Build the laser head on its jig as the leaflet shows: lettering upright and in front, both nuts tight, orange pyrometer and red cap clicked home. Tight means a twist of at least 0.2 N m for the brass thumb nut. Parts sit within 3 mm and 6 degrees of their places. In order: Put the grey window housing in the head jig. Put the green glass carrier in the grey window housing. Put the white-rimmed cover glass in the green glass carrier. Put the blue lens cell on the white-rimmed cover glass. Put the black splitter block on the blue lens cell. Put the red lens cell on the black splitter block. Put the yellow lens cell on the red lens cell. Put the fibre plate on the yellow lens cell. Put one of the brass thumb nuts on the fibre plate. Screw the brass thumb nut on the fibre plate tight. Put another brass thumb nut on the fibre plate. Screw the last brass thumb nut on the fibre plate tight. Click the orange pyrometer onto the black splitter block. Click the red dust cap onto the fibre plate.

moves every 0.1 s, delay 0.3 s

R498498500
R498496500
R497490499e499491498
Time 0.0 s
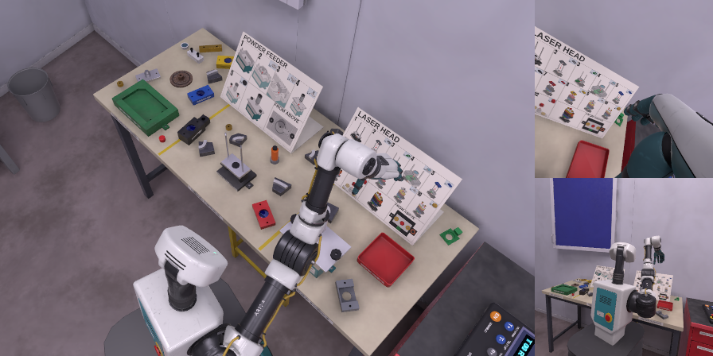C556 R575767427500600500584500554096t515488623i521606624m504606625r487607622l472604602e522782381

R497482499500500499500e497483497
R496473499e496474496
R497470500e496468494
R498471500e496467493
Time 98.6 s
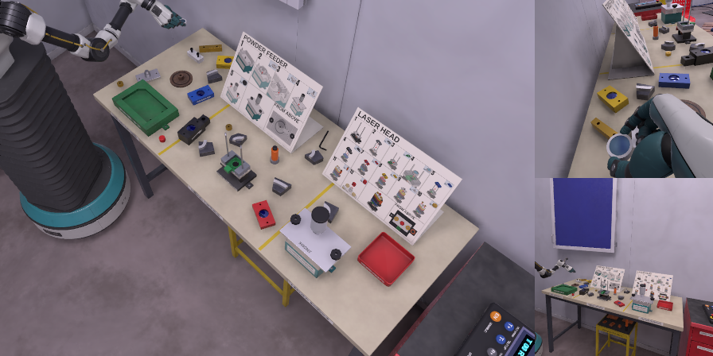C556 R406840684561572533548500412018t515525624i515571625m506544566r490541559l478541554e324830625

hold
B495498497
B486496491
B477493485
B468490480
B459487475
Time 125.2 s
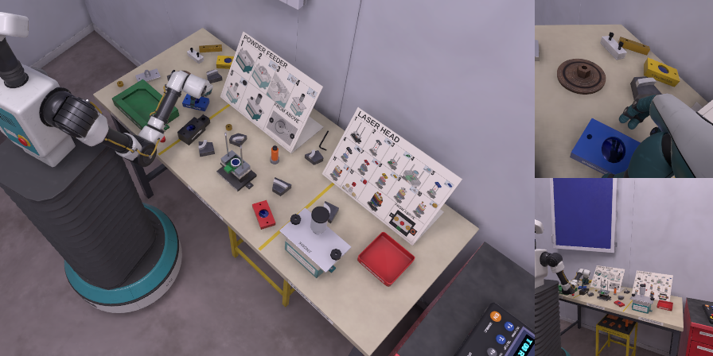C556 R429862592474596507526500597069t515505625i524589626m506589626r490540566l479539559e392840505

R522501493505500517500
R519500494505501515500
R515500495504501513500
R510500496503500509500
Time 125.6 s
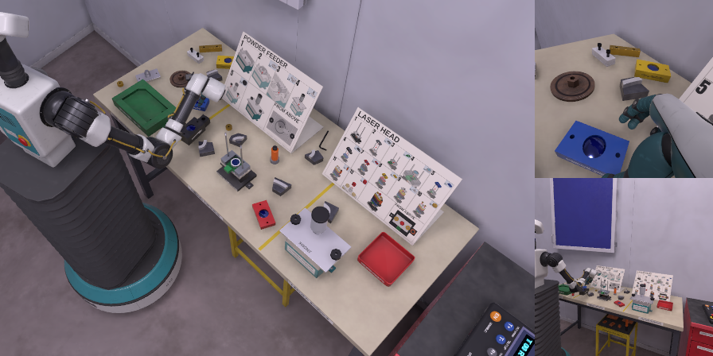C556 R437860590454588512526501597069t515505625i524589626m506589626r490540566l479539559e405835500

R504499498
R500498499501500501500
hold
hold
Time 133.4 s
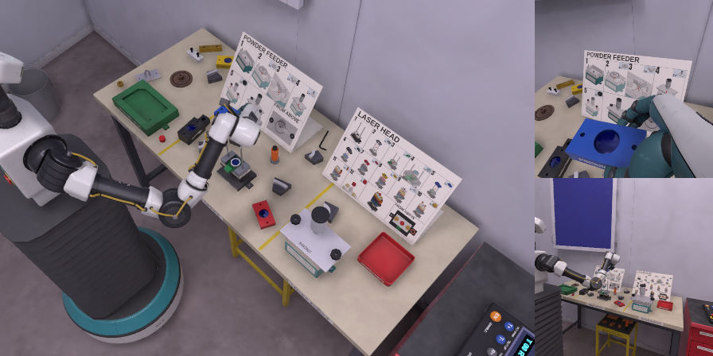C556 R477797504448575542563500578050t515514624i524579625m506579625r490543556l478542551e433807427

hold
hold
hold
hold
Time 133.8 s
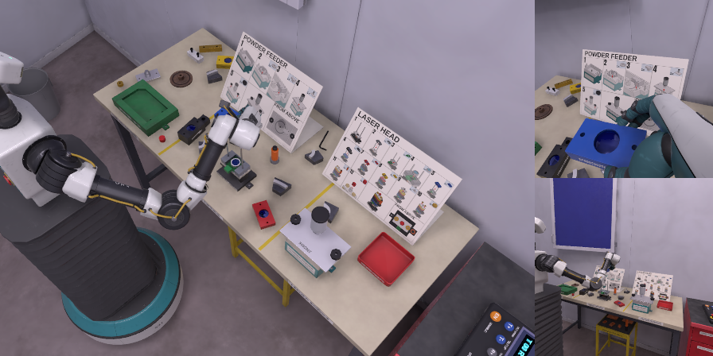C556 R477797505448575542563500578050t515515624i524579625m506579625r490543556l478542551e433807427

hold
hold
hold
hold
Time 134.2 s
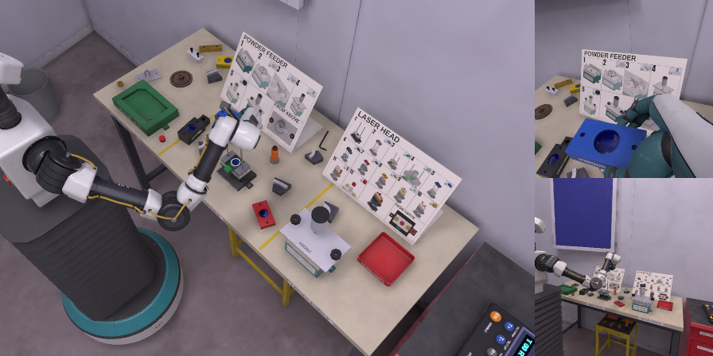C556 R478797504448575542563500578050t515515624i524579625m506579625r490543556l478542551e433807427

R507498491500502500500
R515501482501504501500
R522509478501505501500
R524515479501505501500
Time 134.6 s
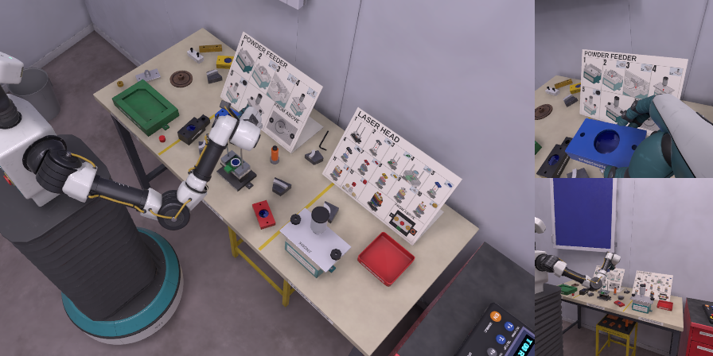C556 R479797504449575542564500577050t515515624i524579625m506579625r490543556l478542551e433807426

R522518482501504500500
R518518485501503500500
R514516488501503500500
R512513489500503500500
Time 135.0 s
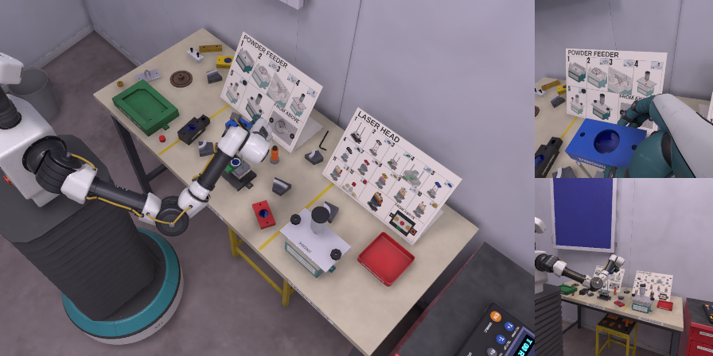C556 R489803495451574546568500573050t515514624i524579625m506579625r490543556l478542551e433805420

R506506493
R501501497
hold
hold
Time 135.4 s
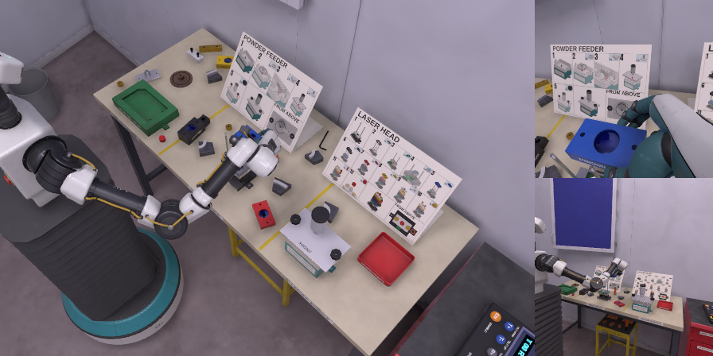C556 R494809491452573548571500571050t515514624i524579625m506579625r490543556l478542551e433805418

Rt503534491
hold
hold
R498496500
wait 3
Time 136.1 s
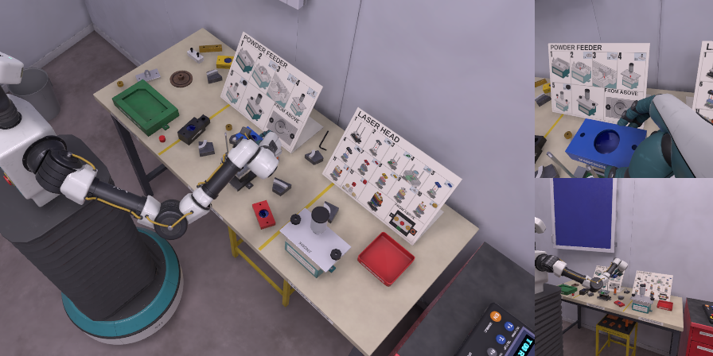C556 R494809491452573548571500570050t515515624i524579625m506579625r490543556l478542551e433805418

R487498506500500501500
R476500511500500502500
R470501514500499503500
R470501514500499503500
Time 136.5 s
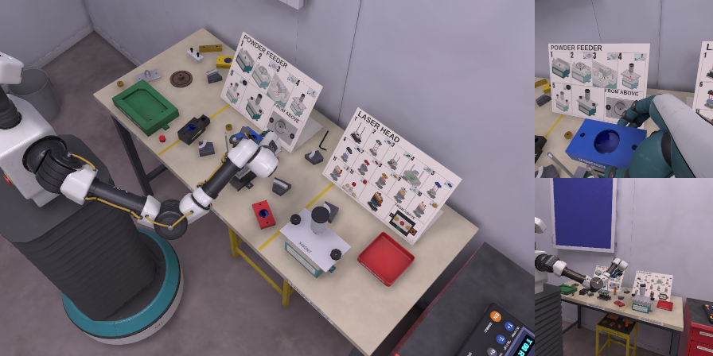C556 R494809491452573548571500570050t515515624i524579625m506579625r490543556l478542551e432806418

R473501513501500503500
R478503511500500502500
R485505507500500502500
R491506505
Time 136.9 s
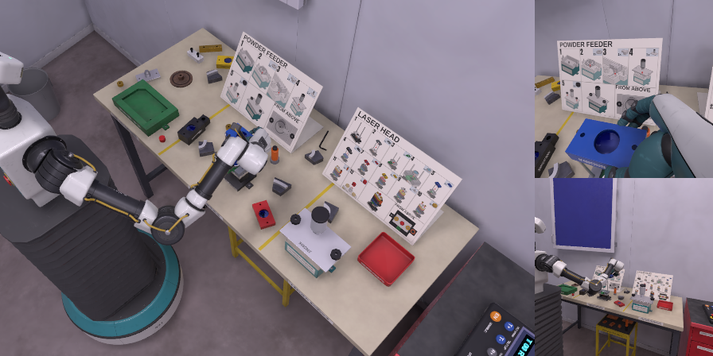C556 R483811497449572548570503571050t515515624i524579625m506579625r490543556l478542551e429810414

R495503502
hold
hold
hold
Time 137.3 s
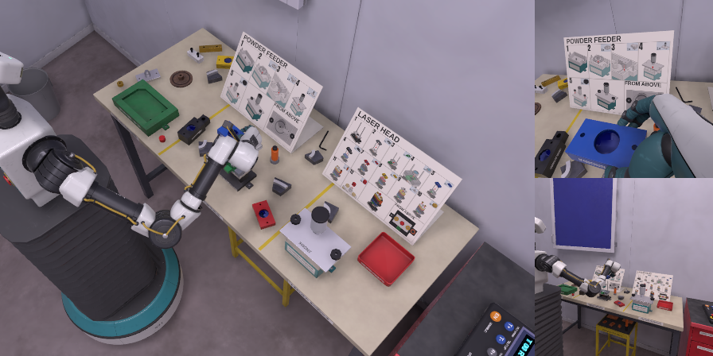C556 R478813500448571548571504571050t515515624i524579625m506579625r490543556l478542551e427812413

R499499500
R499500499
R499501499
R499502500
R499503500
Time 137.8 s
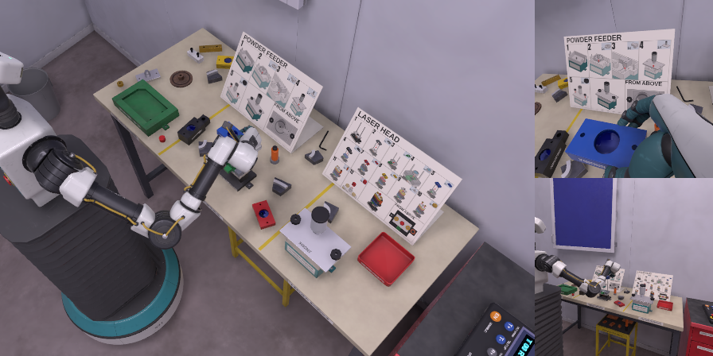C556 R478814499448571548571504571050t515515624i524579625m506579625r490543556l478542551e427812413

R499504500
R500503500
R500503500
R500503500
